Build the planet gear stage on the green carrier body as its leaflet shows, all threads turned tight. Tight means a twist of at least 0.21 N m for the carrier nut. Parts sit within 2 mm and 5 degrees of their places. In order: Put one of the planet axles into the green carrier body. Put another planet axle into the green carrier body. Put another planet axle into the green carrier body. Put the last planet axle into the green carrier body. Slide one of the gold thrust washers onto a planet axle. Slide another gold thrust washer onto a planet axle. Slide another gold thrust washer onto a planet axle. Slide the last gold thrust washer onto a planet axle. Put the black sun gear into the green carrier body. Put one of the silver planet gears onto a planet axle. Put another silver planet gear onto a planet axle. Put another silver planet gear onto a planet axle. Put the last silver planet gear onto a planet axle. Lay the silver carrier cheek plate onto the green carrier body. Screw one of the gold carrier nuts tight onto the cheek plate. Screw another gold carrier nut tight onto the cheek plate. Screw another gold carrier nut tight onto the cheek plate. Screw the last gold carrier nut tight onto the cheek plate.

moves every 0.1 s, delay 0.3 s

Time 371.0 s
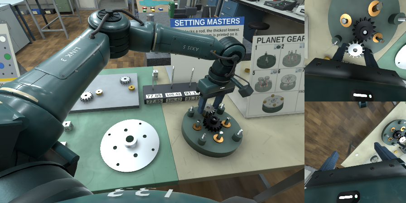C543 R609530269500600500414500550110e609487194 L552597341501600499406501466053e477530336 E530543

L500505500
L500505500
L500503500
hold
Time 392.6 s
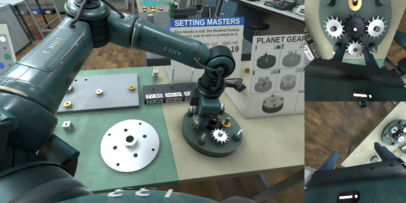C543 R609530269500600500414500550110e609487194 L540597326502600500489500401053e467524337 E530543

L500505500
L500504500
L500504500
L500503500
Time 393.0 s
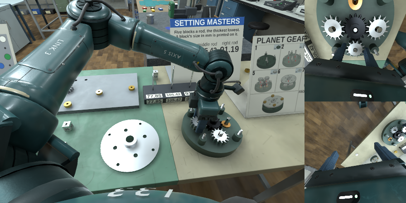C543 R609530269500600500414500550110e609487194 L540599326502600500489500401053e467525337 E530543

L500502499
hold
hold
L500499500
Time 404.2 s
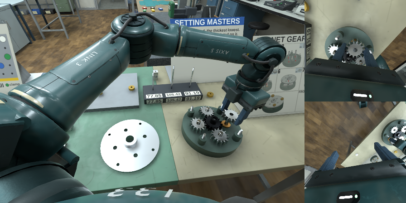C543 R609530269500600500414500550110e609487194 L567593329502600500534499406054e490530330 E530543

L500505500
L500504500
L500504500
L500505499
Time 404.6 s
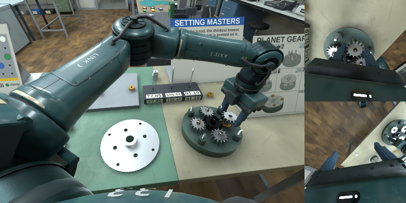C543 R609530269500600500414500550110e609487194 L567596329502600500534499406054e490532330 E530543

L500505499
L500504500
L500504500
L500505500
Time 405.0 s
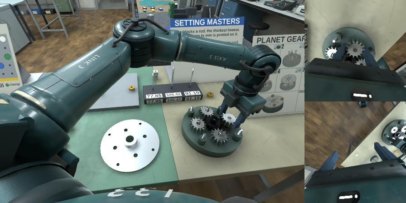C543 R609530269500600500414500550110e609487194 L567598329502600500534499406054e491533330 E530543

L500505500
L500504500
L501503500
hold
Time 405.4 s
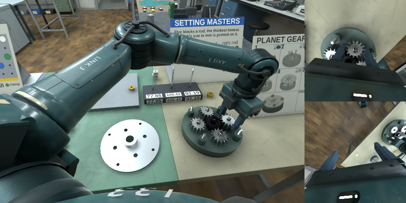C543 R609530269500600500414500550110e609487194 L567600329502600500534499406054e491534330 E530543

hold
hold
L500500500
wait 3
L500499500
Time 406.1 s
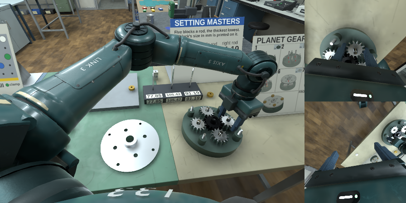C543 R609530269500600500414500550110e609487194 L567601329502600500534499406054e491535330 E530543

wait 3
L500500500500500500510
L500500500500500500507
hold
hold
L500499500
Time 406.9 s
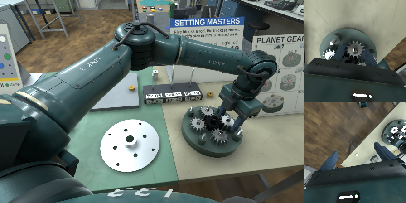C543 R609530269500600500414500550110e609487194 L567601329502600500534499406054e491535331 E530543

L500492500
L500484500
L500478500
L496475499499499501500
L481475497499497501500
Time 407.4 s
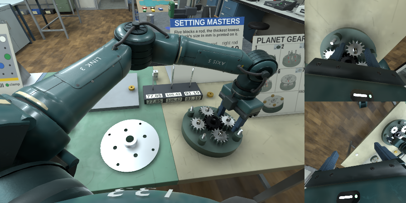C543 R609530269500600500414500550110e609487194 L567600329502600500534499406061e491534330 E530543

L464478494500494501500
L450487492500490501500
L444495490499488502503
L441500490498487503500
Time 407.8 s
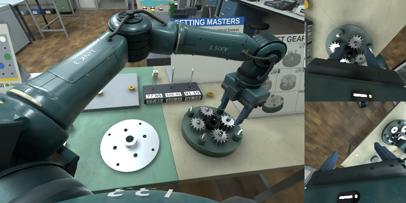C543 R609530269500600500414500550110e609487194 L563590329502600499536499407061e487529332 E530543

L440500490498488503500
L440501489498488503500
L440501489498488503500
L441500489498488502500e444499496
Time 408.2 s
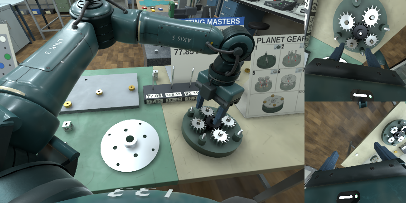C543 R609530269500600500414500550110e609487194 L541586325500600498551499414064e467525337 E530543

L440501489498488502500e443500491
L440502489498487503500
L442504489498487503500
L449507490498488502500
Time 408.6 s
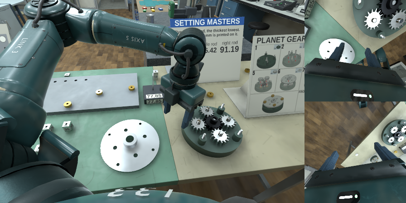C543 R609530269500600500414499550110e609487194 L516586320498600496565498424064e444524337 E530543

L457511491498491502500
L470517494498495502500
L482519497
L493512498
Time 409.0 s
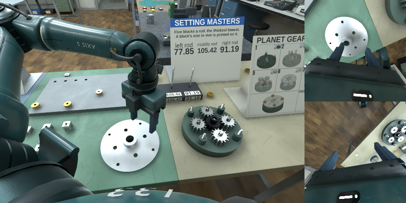C543 R609530269500600500414500550110e609487194 L492587316497600493578498437064e420527331 E530543

L498504499
hold
hold
hold
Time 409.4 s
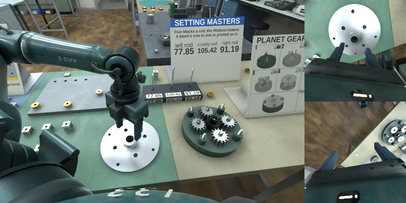C543 R609530269500600500414500550110e609487194 L483594314495600491580498441064e411532326 E530543

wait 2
L499511502
L499522504
L499526504
L500524502e501506502
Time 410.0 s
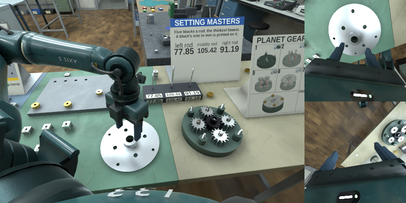C543 R609530269500600500414500550110e609487194 L483594314495600491580499441064e411532326 E530543

L500522501e502505502
L500519500e502505502
L500512500e503502502
hold
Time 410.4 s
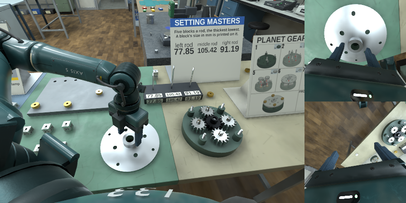C543 R609530269500600500414500550110e609487194 L483604315495599491580499441064e412535327 E530543

hold
hold
L500500500500500500473
hold
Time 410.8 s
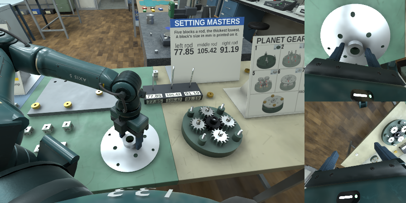C543 R609530269500600500414500550110e609487194 L483609316495600491580499441064e413536328 E530543

hold
hold
hold
hold
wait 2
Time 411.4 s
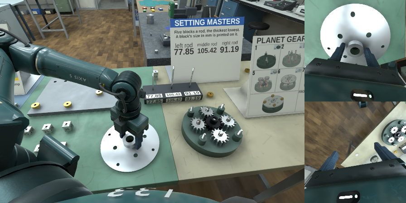C543 R609530269500600500414500550110e609487194 L483609316495600491580499441056e413536328 E530543

L500499500
L500495500
L500487500
L502471500
L506457500
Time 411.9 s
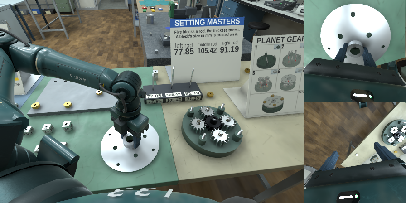C543 R609530269500600500414500550110e609487194 L483609316495600491580499440046e413536328 E530543

L517450502501502500500
L530454503501504500500
L543469503500506500500e544479519
L551484504500508500500e554482519
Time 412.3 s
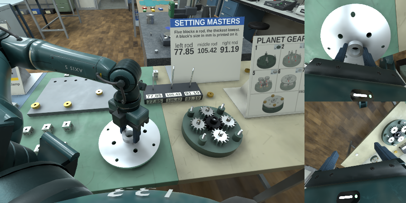C543 R609530269500600500414500550110e609487194 L484599316495599491580499441046e412533327 E530543

L555493505500509499500e558488516
L556496504500509499500e557493512
L556498504500508499500e558495507
L556498504501508499500e557497503
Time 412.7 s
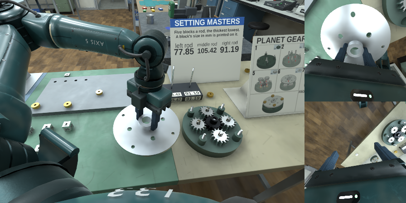C543 R609530269500600500414500550110e609487194 L500585317494599492575499434046e430525334 E530543

L555499504501508499500e555499499
L552499504500508499500e551501496
L541503503500506500500
L528505503501504500500
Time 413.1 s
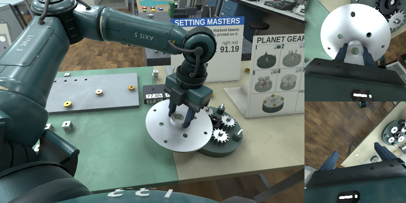C543 R609530269500600500414500550110e609487194 L524585319493600493566499425046e454523338 E530543

L514503502501502499500
hold
L500498501
hold
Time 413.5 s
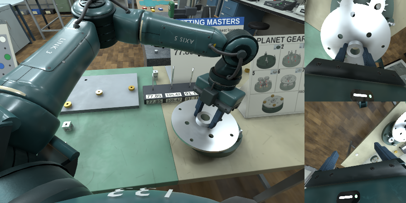C543 R609531269500600500414500550110e609487194 L542587320492600494559499419046e472524336 E530543

hold
hold
hold
hold
hold
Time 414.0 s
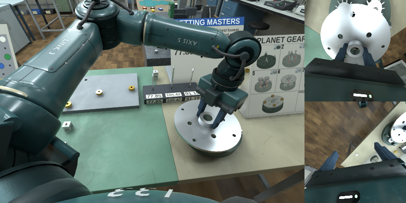C543 R609531269500600500414500550110e609487194 L543587320493600494558499419046e473525336 E530543

L511499507
L521500515499500501500
L525500517499501501500
L522499515
L513499509
hold
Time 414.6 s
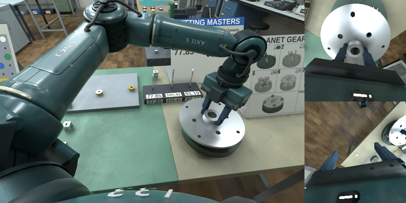C543 R609531269500600500414500550110e609487194 L549588324492599493558499419046e477526335 E531543

hold
hold
hold
hold
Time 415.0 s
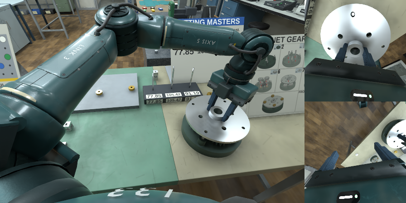C543 R609531269500600500414500550110e609487194 L553588327492599493558499418045e482527333 E530543

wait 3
L500499500
L500501500
L500503500
L500504499
L500504499
L500503499
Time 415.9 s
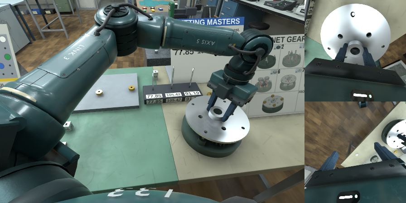C543 R609531269500600500414500550110e609487194 L553589328493600493558499418045e482527333 E530543

L500503500
L500504500
L500504500
L500503500
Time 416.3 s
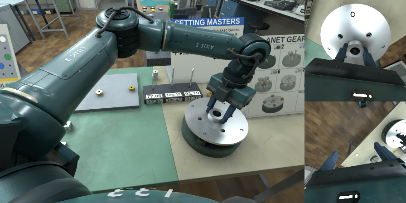C543 R609531269500600500414500550110e609487194 L553591327493600493558499418045e482529334 E530543

L500503500
L500503499
L500502499
hold
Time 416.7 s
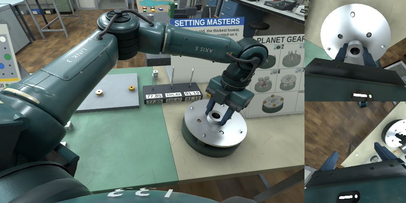C543 R609531269500600500414500550110e609487194 L553594327493600493558499418045e483530334 E530543

hold
L500498500
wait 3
L500500500500500500512
hold
hold
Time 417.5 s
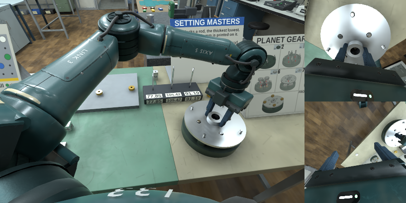C543 R609531269500600500414500550110e609487194 L553595327493600493558499418045e483530334 E530543

hold
L500497500
L500488500
L493480503500499500500
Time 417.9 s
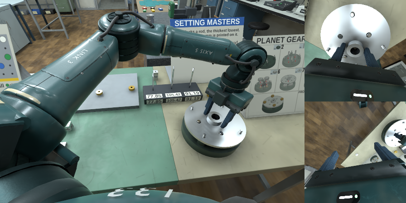C543 R609531269500600500414500550110e609487194 L554595327493600494558499418057e483530334 E530543

L475479510500496499500
L457484517500493499500
L447491522501491499500
L443498523501489499500
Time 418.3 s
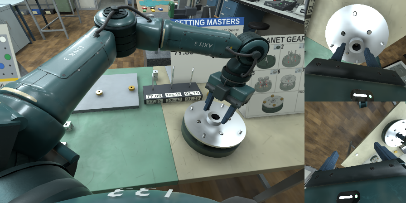C543 R609531269500600500414500550110e609487194 L551589328493600494559499419057e481528334 E530543

L441500524501489499500
L441500524501490500484
L441501525501490500500e442500493
L441501524500490500500
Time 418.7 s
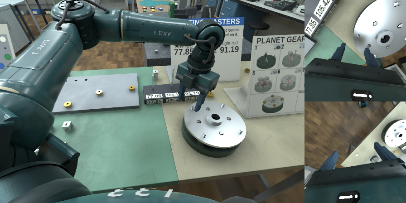C543 R609531269500600500414500550110e609487194 L529586338496600494570498428057e459526338 E530543

L442500524501490499500
L442500524501489499500
L441500524501489500500
L442500524501490500500
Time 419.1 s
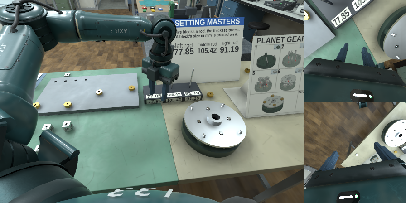C543 R609531269500600500414500550110e609487194 L503586348498600495579498439041e434527336 E530543

L442500525501490500500
L442500525501490500500
L442501525502489500500
L444504523502489500500
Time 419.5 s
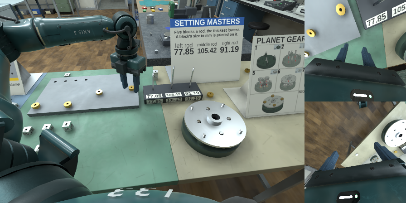C543 R609530269500600500414500550110e609487194 L478586359500600496588498452041e413531327 E530543

L449507521502490500500
L457512518501492500500
L471518512
L484519507
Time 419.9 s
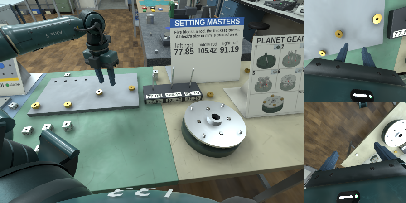C543 R609530269500600500414500550110e609487194 L454587369501600499594498467041e400535318 E530543

L494511503
hold
hold
hold
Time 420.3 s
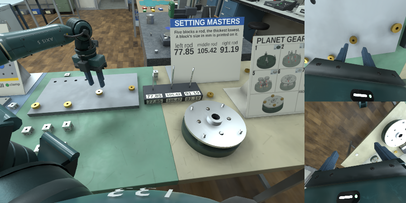C543 R609530269500600500414500550110e609487194 L443594374501600499596498472041e396538314 E530543

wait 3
L498513504500494500500
L497525507500489500500e504500503
L497530505500491500500e504500503
L499525502
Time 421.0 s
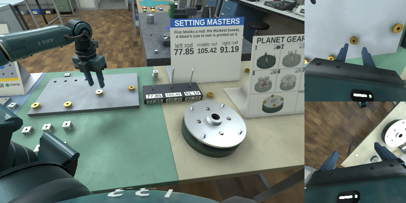C543 R609530269500600500414500550110e609487194 L443594374501600500596499472041e396538314 E530543

L500516499
L500506499500501500475
hold
L500499500500500500500
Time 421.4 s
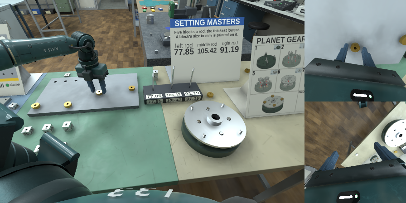C543 R609531269500600500414500550110e609487194 L442605376501600500599498483041e398538315 E530543

hold
hold
hold
L500499501
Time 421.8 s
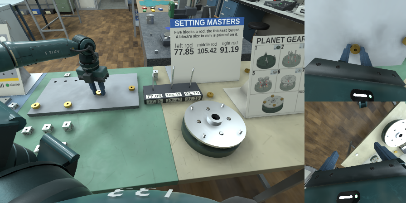C543 R609531269500600500414500550110e609487194 L442607375501600500598499482028e398539315 E530543

L500495501
L501488500
L504472497
L509458493500499500500
L523458485500495500500
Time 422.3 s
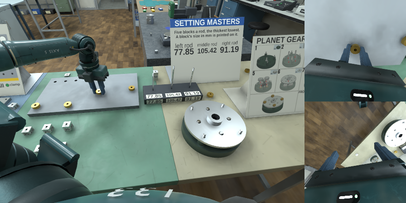C543 R609531269500600500414500550110e609487194 L442605376501600500598499482028e398539315 E530543

L536469476500490501500
L545483471500488501500
L548493468499487500500e512491511
L550499466499487500500
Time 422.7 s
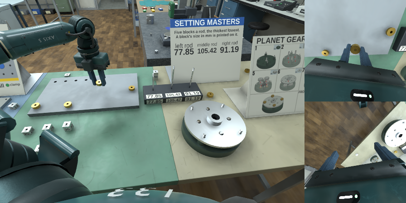C543 R609531269500600500414500550110e609487194 L449590371502600500599498487028e397537315 E530543

L550499467500488500500
L550500467500488499500
L550500467500487499500
L550500467499487500500e534488521
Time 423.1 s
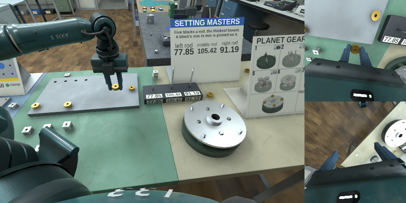C543 R609531269500600500414500550110e609487194 L469587357500600500600500506028e402533319 E530543

L550500467499487500500e539487521
L550500467500487500500e544489520
L550500467500488499500e546488517
L550500467500488499500e550490515
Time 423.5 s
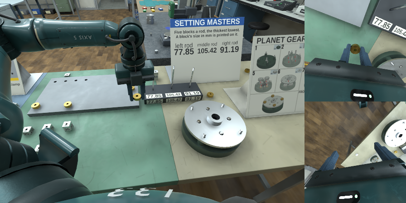C543 R609530269500600500414500550110e609487194 L491586343501600500597499524028e414530328 E530543

L550499468500487499500e553490511
L550499468500487500500
L550499468500487500500
L550500467500488499500
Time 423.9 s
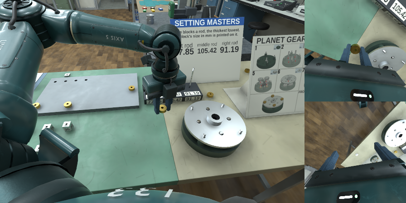C543 R609531269500600500414500550110e609487194 L512587329501600500591499541028e434525336 E530543

L547501468500488499500
L538504475500490499500
L526506483500494499500
L513505492500497500500
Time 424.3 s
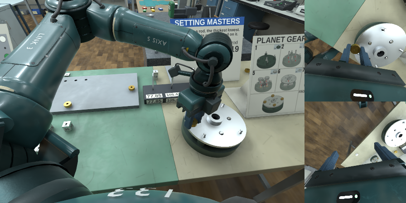C543 R609530269500600500414500550110e609487194 L534586314501600500582499557028e459521337 E530543

L504502498
hold
hold
hold
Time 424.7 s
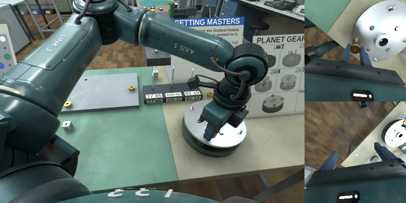C543 R609530269500600500414500550110e609487194 L543588308501600500577499564028e473521335 E530543

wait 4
L499500501
L498501503500500499500
L497502504
L496502504
L496501504
